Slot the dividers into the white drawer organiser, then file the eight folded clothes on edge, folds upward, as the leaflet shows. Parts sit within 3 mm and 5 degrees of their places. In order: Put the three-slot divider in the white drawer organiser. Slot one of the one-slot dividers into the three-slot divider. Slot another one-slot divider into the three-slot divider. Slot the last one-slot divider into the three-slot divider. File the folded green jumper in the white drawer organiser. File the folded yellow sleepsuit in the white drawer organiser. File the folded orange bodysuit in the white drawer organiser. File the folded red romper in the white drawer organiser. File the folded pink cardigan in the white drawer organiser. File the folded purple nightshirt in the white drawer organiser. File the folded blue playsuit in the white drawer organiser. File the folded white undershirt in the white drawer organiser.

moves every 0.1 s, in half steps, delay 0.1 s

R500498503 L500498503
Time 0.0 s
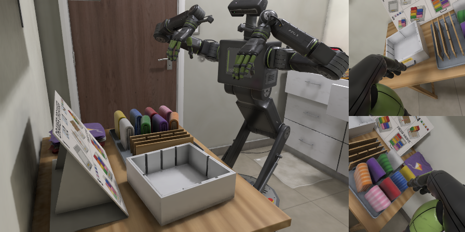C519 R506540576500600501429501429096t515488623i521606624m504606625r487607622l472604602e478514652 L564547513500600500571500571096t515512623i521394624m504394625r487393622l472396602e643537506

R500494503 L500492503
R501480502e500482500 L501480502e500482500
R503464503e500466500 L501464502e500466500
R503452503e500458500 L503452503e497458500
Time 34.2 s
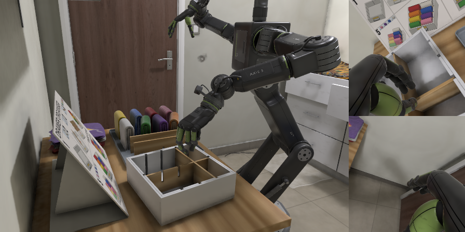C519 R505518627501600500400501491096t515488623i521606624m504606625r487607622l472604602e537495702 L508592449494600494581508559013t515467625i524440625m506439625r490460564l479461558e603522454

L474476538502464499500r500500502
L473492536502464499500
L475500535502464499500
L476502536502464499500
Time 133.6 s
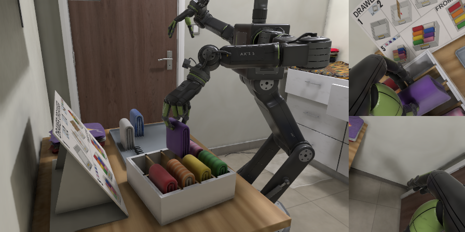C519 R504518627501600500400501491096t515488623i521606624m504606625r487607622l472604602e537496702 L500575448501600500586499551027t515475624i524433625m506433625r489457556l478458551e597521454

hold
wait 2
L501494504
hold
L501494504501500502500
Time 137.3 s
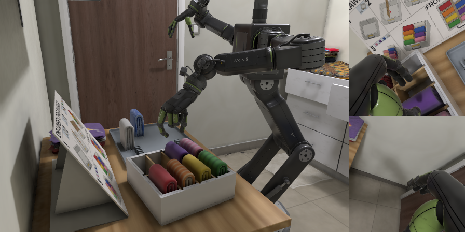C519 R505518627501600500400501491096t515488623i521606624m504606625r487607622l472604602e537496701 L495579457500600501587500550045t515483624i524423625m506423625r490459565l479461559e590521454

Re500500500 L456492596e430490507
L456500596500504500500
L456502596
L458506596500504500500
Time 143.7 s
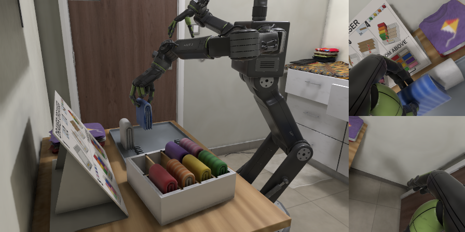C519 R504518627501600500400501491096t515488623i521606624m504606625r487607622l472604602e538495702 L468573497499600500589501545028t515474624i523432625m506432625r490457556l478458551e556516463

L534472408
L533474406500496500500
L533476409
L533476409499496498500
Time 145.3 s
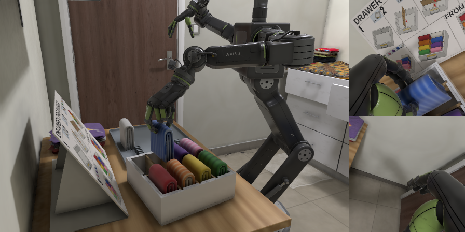C519 R504518627501600500400501491096t515488623i521606624m504606625r487607622l472604602e538495702 L488575441500600500586500551028t514474624i523432625m506432625r490457556l478458551e586520454

hold
hold
L501496504
hold
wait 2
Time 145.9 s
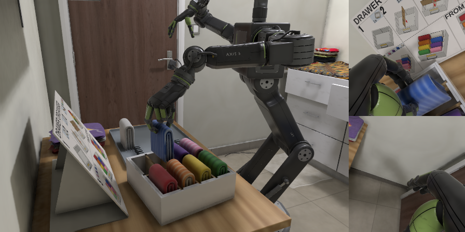C519 R504518627501600500400501491096t515488623i521606624m504606625r487607622l472604602e537495702 L488575441500600500586500551028t514474624i523432625m506432625r490457556l478458551e586520454

L498514501500502500500
L497536500e490500501
L500556500e489502499
L501564502e487504500
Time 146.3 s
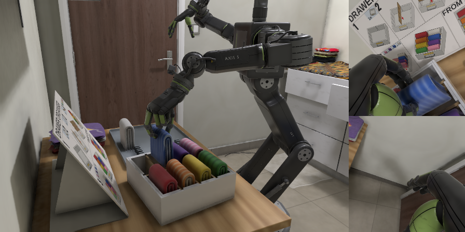C519 R504517627501600500400501491096t515488623i521606624m504606625r487607622l472604602e537494702 L487582441500600500586500551028t514474624i523432625m506432625r490457556l478458551e584520454

L503562503
L503550503
L504536502
L503524500
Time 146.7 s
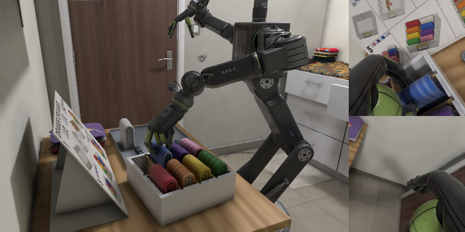C519 R504518627501600500400501491096t515488623i521606624m504606625r487607622l472604602e538495702 L487594441500600500586500551028t514474624i523432625m506432625r490457556l478458551e581522455

L501510502
hold
hold
hold
L501498502t501493499i500504499m500504499
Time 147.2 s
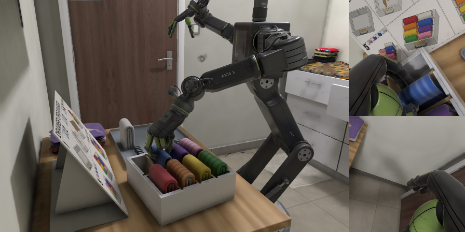C519 R505518627501600500400501491096t515488623i521606624m504606625r487607622l472604602e538495702 L487596441500600500586500551028t514474624i523432625m506432625r490457556l478458551e581522455

Lt500498500i500501500m500501500
Lt500501500i500499500m500499500
Lt500503500i500496500m500497500
Lt500504500i500495500m500495500
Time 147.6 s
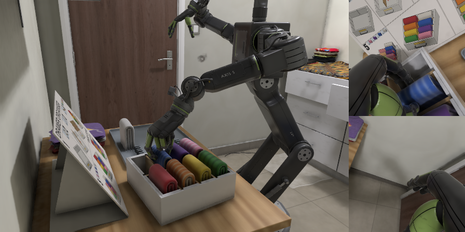C519 R505518627501600500400501491096t515488623i521606624m504606625r487607622l472604602e537495702 L487596441500600500586500551031t514476624i524431625m506431625r490457556l478458551e581522455

Lt501507500i500493500m500492500r500500503l500501501
Lt501505500m500494500r500501504l501502505
Lm500497500r500502507l500501504
Lr500501504l500501503
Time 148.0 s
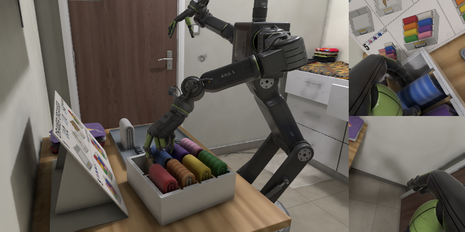C519 R504518627501600500400501491096t515488623i521606624m504606625r487607622l472604602e537495702 L487596441500600500586500551044t515483624i524424625m506424625r490458559l478460554e581522455

Lr500500504l500500502
L503490503r500500502
L500464506r500500502l501500502
L493436514r500500502
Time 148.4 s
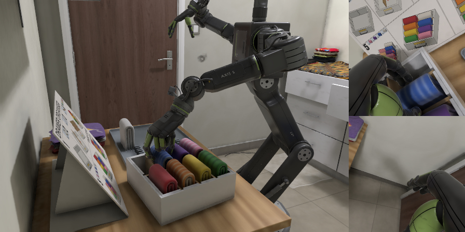C519 R504518627501600500400501491096t515488623i521606624m504606625r487607622l472604602e537495702 L487595441500600500586500551045t515483624i524424625m506423625r490459564l478460557e582522455

L481430537500502500500r500500502l500500502
L468438561500504500500r500501501
L458460578500504500500
L454480584500504500500
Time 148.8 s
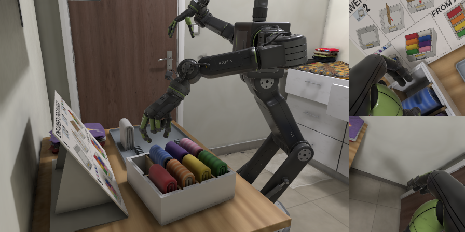C519 R505518627501600500400501491096t515488623i521606624m504606625r487607622l472604602e538495702 L482582451500600500587500549045t515483624i524424625m506423625r490460566l478460559e577520455

Re500500500 L451492587500504500500l501501501e439492515
L452498588500504500500
L453498587500504500500
L453500587500504500500
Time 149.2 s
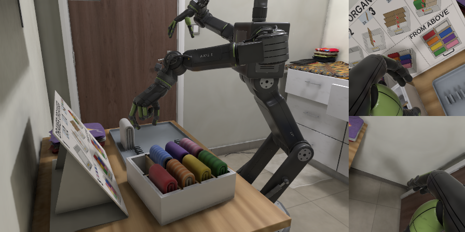C519 R504518627501600500400501491096t515488623i521606624m504606625r487607622l472604602e538494702 L471581470500600500589500547045t515483624i524424625m506423625r490460566l479461560e564519459

L452500588500504500500
L452500588500504500500e431498536
L453500587500506503500e433496542
L454500584
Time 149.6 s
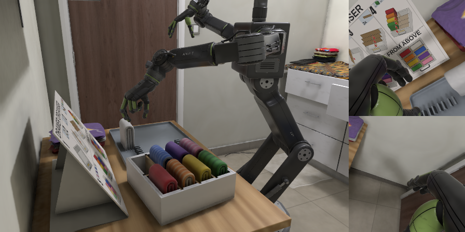C519 R504518627501600500400501491096t515488623i521606624m504606625r487607622l472604602e538494702 L460581489500600500590500544045t515483624i524424625m506423625r490460566l479461560e549519467

L457502579500504500500
L462506572500504500500
L471514556
L481518537
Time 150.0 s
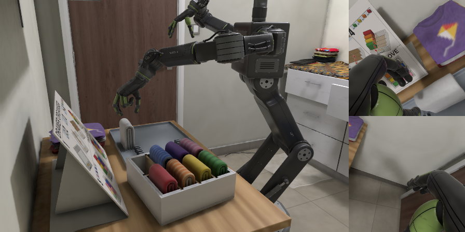C519 R504518627501600500400501491096t515488623i521606624m504606625r487607622l472604602e538494702 L450583506500600500591500541045t515483624i524424625m506423625r490460566l479461560e537521477

L492512518
L500502506501502502500
hold
hold
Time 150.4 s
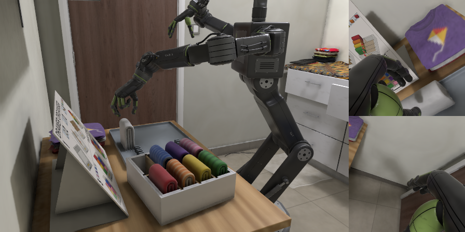C519 R504518627501600500400501491096t515488623i521606624m504606625r487607622l472604602e538494702 L448585509499600500592500540045t515483624i524424625m506423625r490460566l479461560e536522478

hold
hold
L502498499
L503500497
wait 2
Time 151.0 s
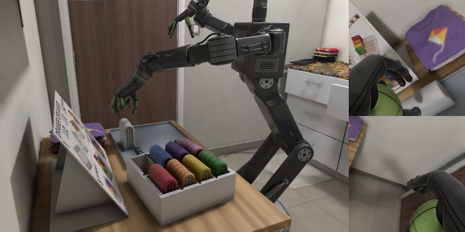C519 R504518627501600500400501491096t515488623i521606624m504606625r487607622l472604602e538494702 L448586509499600500592500540045t515483624i524424625m506423625r490460566l479461560e536522478

hold
L502516499t500503500i500497500m500497500
L502536499
L502542499i500497500m500497500e494514508
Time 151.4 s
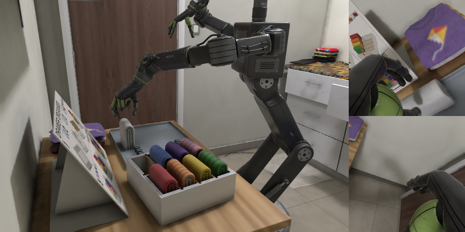C519 R505518627501600500400501491096t515488623i521606624m504606625r487607622l472604602e538494702 L448590508499600501592500540049t515485624i524422625m506421625r490460566l479461560e536524479

L502536499
L500526500498500501500
L503520500
L503510500
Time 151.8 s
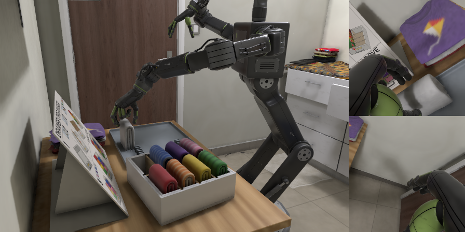C519 R504518627501600500400501491096t515488623i521606624m504606625r487607622l472604602e538494702 L448596508499600500592501540051t515486624i524420625m506420625r490460566l479461560e535527480

hold
hold
Lt500494500i500505500m500505500
hold
Li500505500m500505500
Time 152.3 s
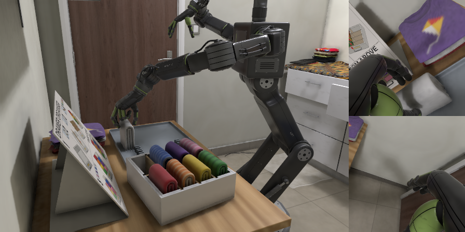C519 R504518627501600500400501491096t515488623i521606624m504606625r487607622l472604602e538494702 L448597508499600500592501540044t515482624i524424625m506424625r490460566l479461560e535527480

Lt500496500i500505500m500505500
Lt500496500i500505500m500505500
Li500505500m500505500
Lt501500500i500501500m500501500
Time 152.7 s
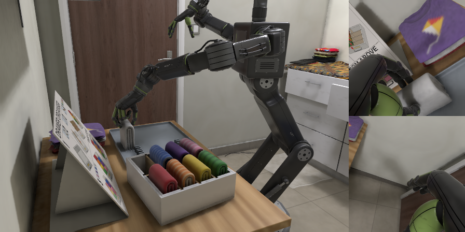C519 R504518627501600500400501491096t515488623i521606624m504606625r487607622l472604602e538494702 L448597508499600500592501540036t515479625i524429626m506429626r490460566l479461560e535527480

Lt500495499i500502499m500502499l500500499
Lt501490498i499503499m500503498r500500497l500500498
Lt501488498i499505499m500505498l501500497
Lr500500497
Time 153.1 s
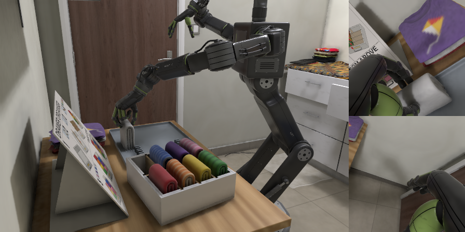C519 R504518627501600500400501491096t515488623i521606624m504606625r487607622l472604602e538494702 L448597508499600500592501540033t515477624i523429625m507429625r490460564l479461558e535527480

Li500506499m499506499r500500497l501499497
Lt500490498i500507499
Lm500506499r500500497l500500498
Lt500489498r500500497l500500498
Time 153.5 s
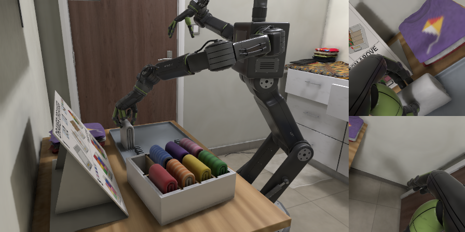C519 R504518627501600500400501491096t515488623i521606624m504606625r487607622l472604602e538494702 L448597508499600500592501540031t515476624i524431625m506431625r491460561l479460555e535527480

L503492500
L505464496t501489498i499506499m500506498r499499498l500499498
L508432485
L516420463500498500500
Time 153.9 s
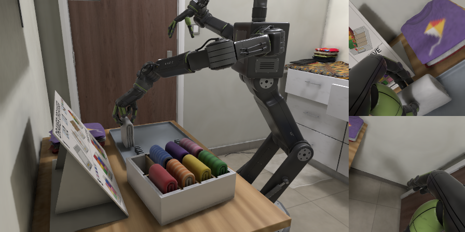C519 R504518627501600500400501491096t515488623i521606624m504606625r487607622l472604602e538494702 L449590507499600500592501540029t515475624i524432625m507432625r490460558l479460553e537524478

L524426442t501489498r500499499l500499499
Re500500500 L529438426502496499500e544470462
L532450417e545472464
L535460412499496498500r500499499l500499499
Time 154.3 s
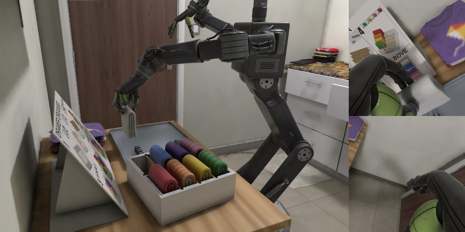C519 R505518627501600500400501491096t515488623i521606624m504606625r487607622l472604602e538494702 L454576491499600500590500543028t515474624i524432625m507432625r490459557l478459552e547517469

L536464409499496498500
L535464412500496500500
L535464412500496500500t501489498i500507499m499507499r500499499
L535464412500494500500
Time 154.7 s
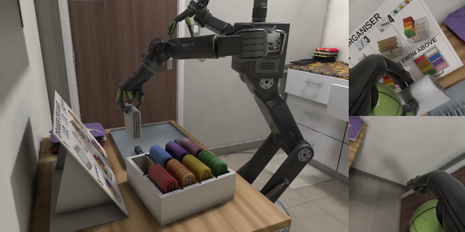C519 R504518627501600500400501491096t515488623i521606624m504606625r487607622l472604602e538494702 L462569471500600500589500545027t515474624i524432625m507432625r490458556l478458551e559516462

L536466409
L536466409499496498500
L535466412499494498500e535490489
L535476412500494500500
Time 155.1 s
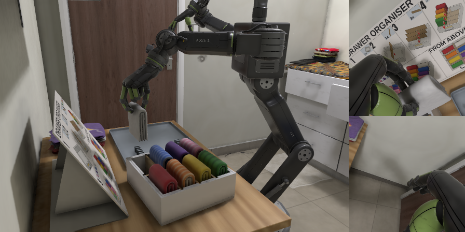C519 R505518627501600500400501491096t515488623i521606624m504606625r487607622l472604602e538494702 L470562451500600500587500549026t515474625i524434626m506433626r490457556l478458551e568515458

L535494412500496500500
L530526430
L521552453500498500500
L512558477
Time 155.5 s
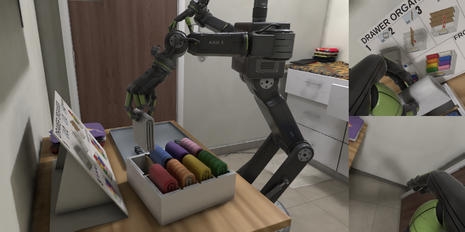C519 R505518627501600500400501491096t515488623i521606624m504606625r487607622l472604602e538494702 L475567435501600501586499551026t515474625i524434626m506434626r490457556l478458551e572517457

L506548495
L504526502
hold
hold
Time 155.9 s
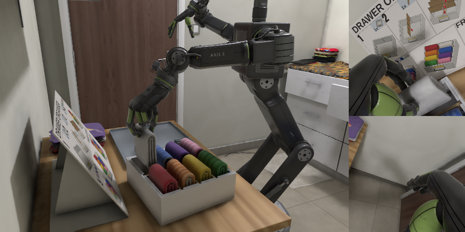C519 R504518627501600500400501491096t515488623i521606624m504606625r487607622l472604602e538494702 L476575434501600500586499551026t515474625i524434626m506434626r490457556l478458551e573519456

hold
hold
hold
L500496503
L500494506
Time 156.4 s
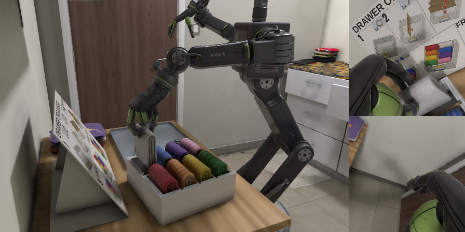C519 R504518627501600500400501491096t515488623i521606624m504606625r487607622l472604602e538494702 L476575434500600500586499551026t515474625i524434626m506434626r490457556l478458551e573519457

hold
hold
hold
L500516497498498501500
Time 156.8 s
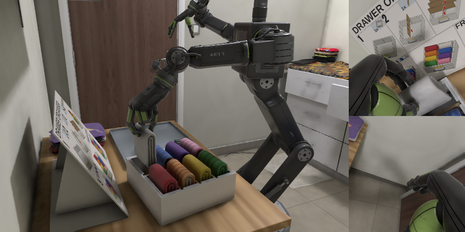C519 R504518627501600500400501491096t515488623i521606624m504606625r487607622l472604602e538494702 L476574435500600500586499551026t515474625i524434626m506434626r490457556l478458551e573519457

L499536496
L499554498498498501500
L501562502e490512503
L503560503e488510505
